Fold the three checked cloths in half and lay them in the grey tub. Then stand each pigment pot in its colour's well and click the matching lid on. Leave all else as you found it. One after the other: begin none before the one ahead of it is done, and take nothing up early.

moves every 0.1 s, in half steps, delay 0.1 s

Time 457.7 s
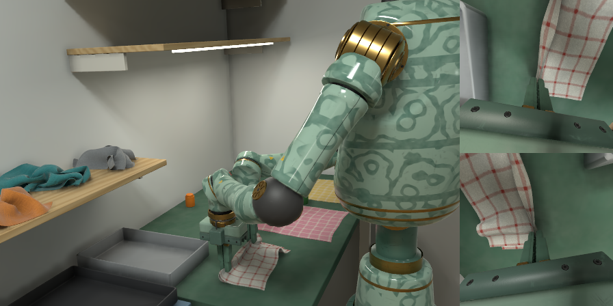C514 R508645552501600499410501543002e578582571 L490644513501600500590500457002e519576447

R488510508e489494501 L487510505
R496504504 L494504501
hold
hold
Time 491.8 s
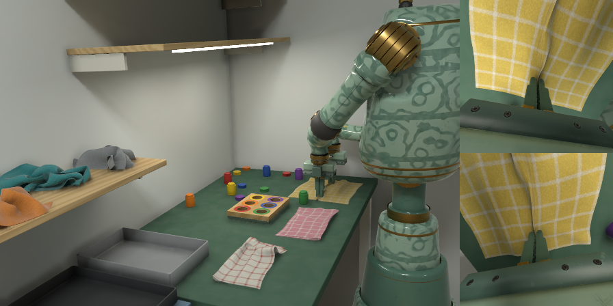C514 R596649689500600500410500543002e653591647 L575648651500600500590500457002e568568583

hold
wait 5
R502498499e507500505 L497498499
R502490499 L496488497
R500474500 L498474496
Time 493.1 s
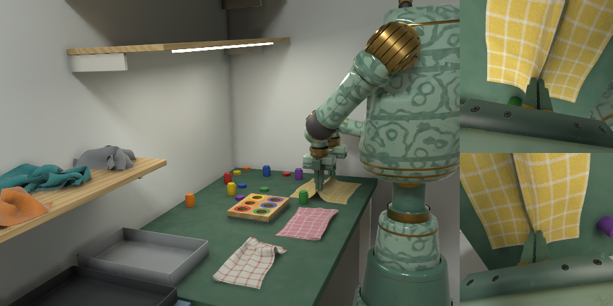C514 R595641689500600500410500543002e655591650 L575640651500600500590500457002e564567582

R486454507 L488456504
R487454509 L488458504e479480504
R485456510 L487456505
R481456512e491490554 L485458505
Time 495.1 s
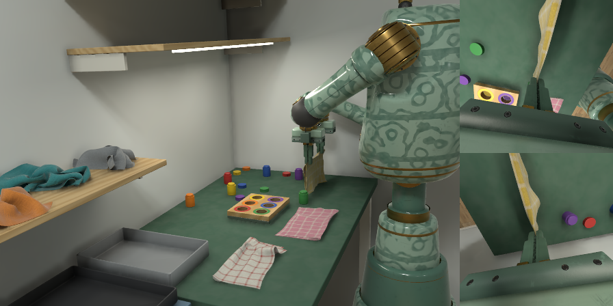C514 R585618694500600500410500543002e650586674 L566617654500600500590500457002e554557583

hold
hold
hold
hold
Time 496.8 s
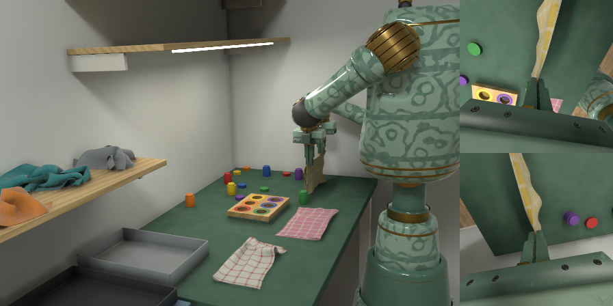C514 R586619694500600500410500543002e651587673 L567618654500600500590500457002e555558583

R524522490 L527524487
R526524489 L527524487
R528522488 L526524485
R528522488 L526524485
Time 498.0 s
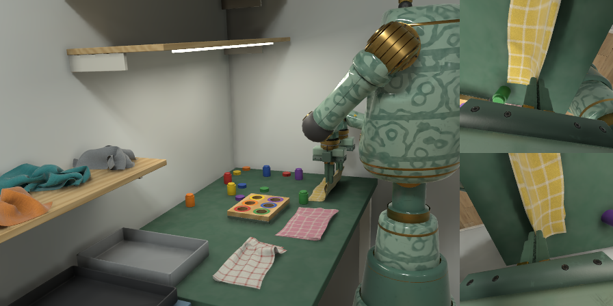C514 R603635686500600500410500543002e664590651 L584634646500600500590500457002e561568578

R522528491 L523530488
R521528489 L522530487
R521528489 L522528487
R524526490 L524528486
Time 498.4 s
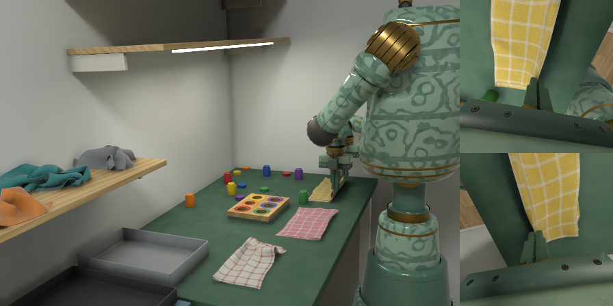C514 R608641683500600500410500543002e666590643 L589640644500600500590500457002e564570577

R524524490 L525526487
R522520491e517494480 L523522488
R517516494 L517516489
R512510496 L513512491
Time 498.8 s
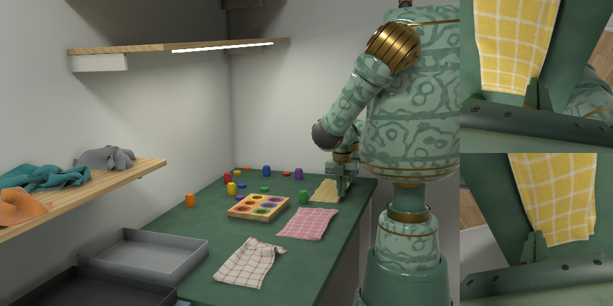C514 R613646681500600500410500543002e669589637 L594645641500600500590500457002e568573576

R505504497
hold
hold
R503498501500500500510 L501500497500500500510
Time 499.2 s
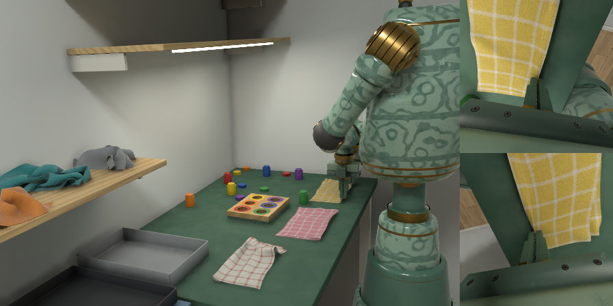C514 R614647681500600500410500543002e670588636 L595646641500600500590500457002e569574576

R504498500500500500519 L503500496500500500519
R504498498 L505498497
R503498496500500500509 L505498497500500500509
R504498496 L505498497
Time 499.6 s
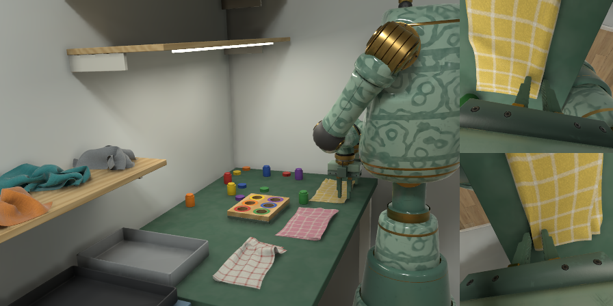C514 R615647681500600500410500543030e670588636 L595646640500600500590500457030e569574576

L505498497
R502498499
hold
hold
R500490500500500500505 L500490500500500500505
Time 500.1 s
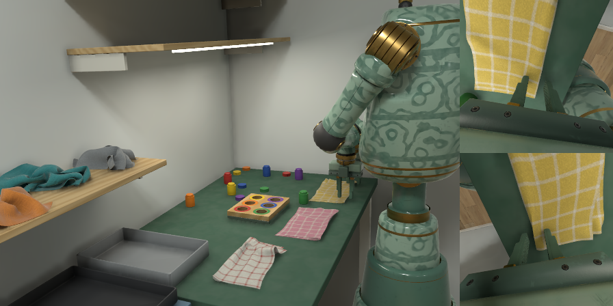C514 R615647680500600500410500543030e671588635 L596646640500600500590500457030e569574575

R497478499500500500515 L500480500500500500515
R489466501 L496468500500498500500
R480456505501504502500 L494460501500494500504
R465458511499514503500 L492464502499482498500
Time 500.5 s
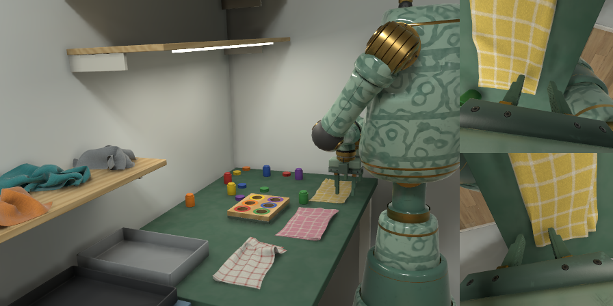C514 R614642680500600500410500543045e672588637 L596642640500600500591501457045e567573575

R454464516500522504500 L491474500499472498503
R445470519500526504500e454512530 L487482500500468500500
R438474520500526504500 L484488499500468500503
R437476523500526504500 L483490502500468500500
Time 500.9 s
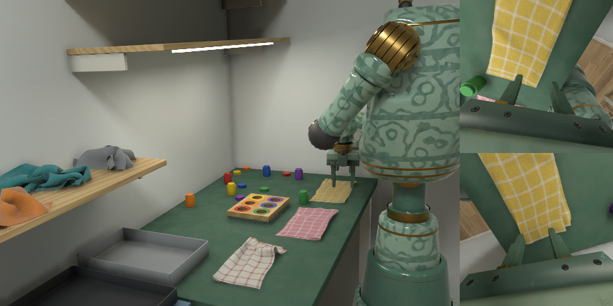C514 R606635683497600500416498554045e664590643 L594636640500600500596500472052e565573574

R437476521500526504500 L485490501498468501503
R437476521502526504500 L485490501498466501500
R437476523503526505500 L485492501500466500500
R440478523501526506500e442496514 L487494500500468500500
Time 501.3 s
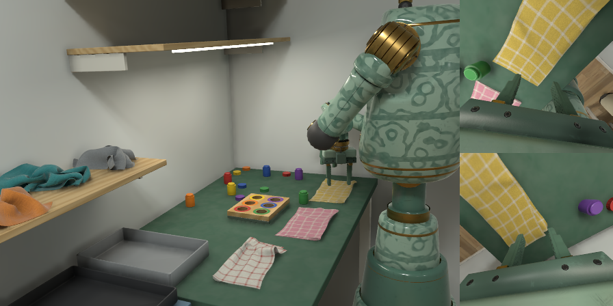C514 R590629689494600502430495572045e651591648 L590633640500600500600500500058e564573574

R442478523500526509500e445494510 L488494499500468500500
R445480523499526512500e445494498 L491496500500468500500
R445482521498526514500e445492489 L491500500500468500503
R445482521499528516500e448490486 L491500500500466500500
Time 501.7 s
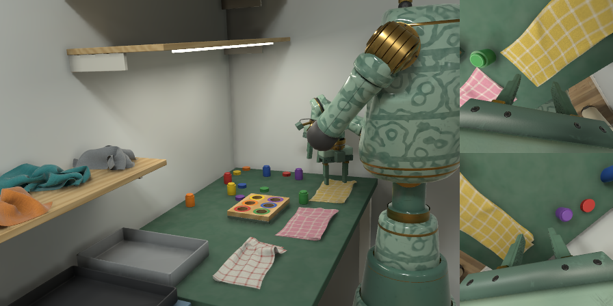C514 R577625694489599503447491584045e638590649 L587632641500600500597500525058e564573573

R446482522499528516500e452488488 L493500499500468500500
R448482522499526516500e461488497 L495502498501468502500
R449482523499526516500e467490505 L494502501501468502500
R449482523499528516500e465488502 L494500501500468500500
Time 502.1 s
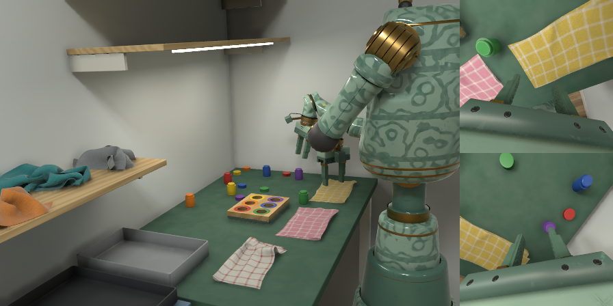C514 R565621699478597505467487593045e627588648 L585633640500600500587500549061e564574572

R449482523499528516500e468488503 L493500499500468500500
R448482522499526516500e472488507 L493500499500468500500
R449482523499526516500e468486503 L493502499500466500500
R449482523499528516500e462484497 L494502501500466500500
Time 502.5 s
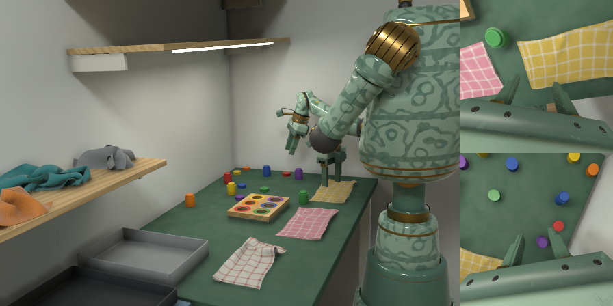C514 R555618703470595509486486598045e620585649 L584633640500600500575500566061e565575571

R449482523499528516500e469484500 L493500499500468500500
R453482522500526513500e475486508 L494500501502470499500
R457484522500524513500e475486504 L496500500500472500500
R468488516499518512500e479488499 L497500499500478500500
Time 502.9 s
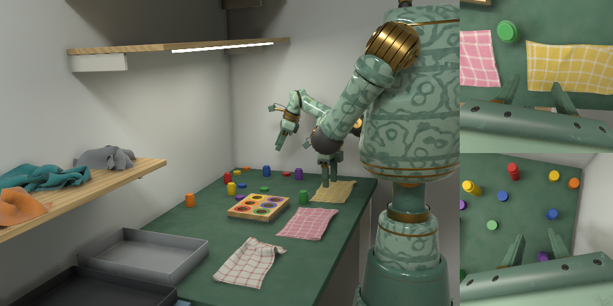C514 R542614709461591516510487599045e613582650 L582633641500600500553500585061e566576570

R480492510499512507500 L497500499501486502500
R491496504
L502500499500498500500
hold
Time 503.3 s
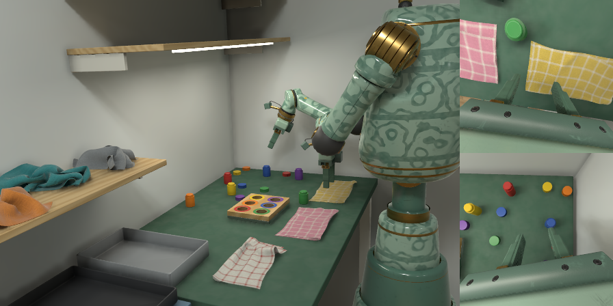C514 R537612711458589520521489597045e609579650 L581633640499600500543500590061e567576570

hold
L500498500
hold
hold
L500498500
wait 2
R500498500
hold
L501502502500500500497
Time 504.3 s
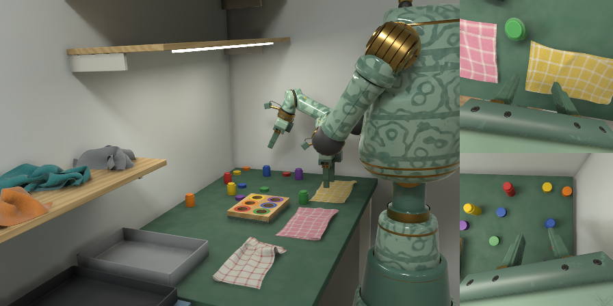C514 R537612712458588520521488597045e609579650 L581633641500600500543500590061e567576570

L501510502502500499500
L500522504502500499495
L497536508504500498500
L498542510504500498497
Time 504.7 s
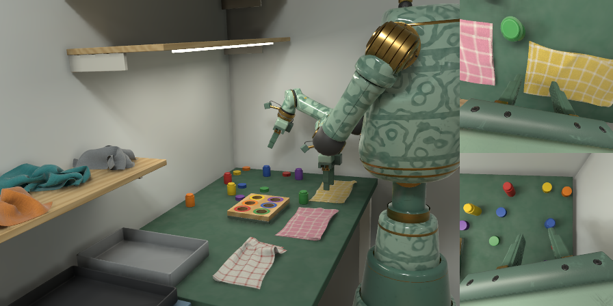C514 R537612712458588520521488597045e609579650 L581637642500600501543499590053e567576570

L498542510504500500500
L499532507
L501522502
L502514499
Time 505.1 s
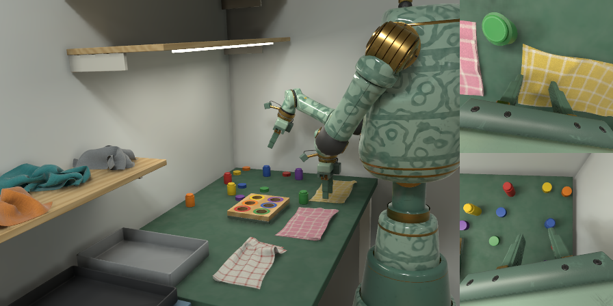C514 R537612712458588520521488597045e609579650 L581645643501600503543497590050e570577572

L500512500
L500510500
L500508500
hold
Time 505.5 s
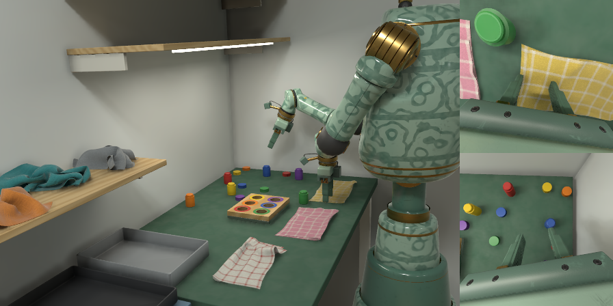C514 R537612712458588520521488597045e609579650 L581648643501600503543497590050e571577572

hold
hold
L502504499502500499494
hold
hold
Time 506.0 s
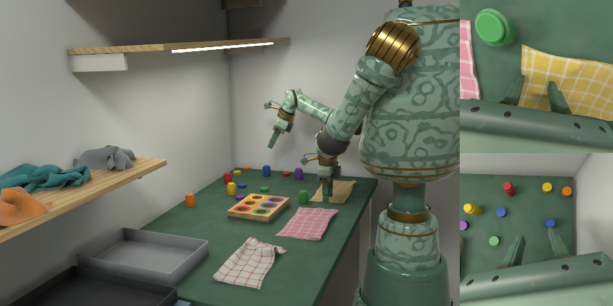C514 R537612711458588520521488597045e609579650 L581648643501600503543497590044e571577572

hold
L502504499501500497493
hold
hold
hold
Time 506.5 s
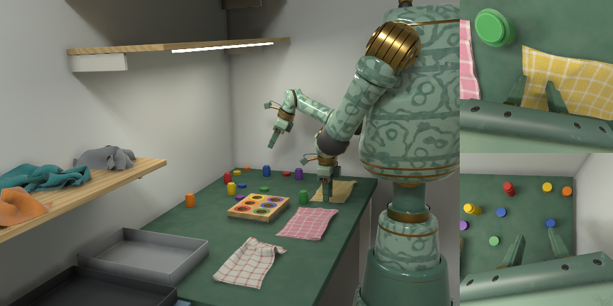C514 R537612711458588520521488597045e609579650 L581648643501600503543497590037e571577572

L501504502500500500494
hold
hold
hold
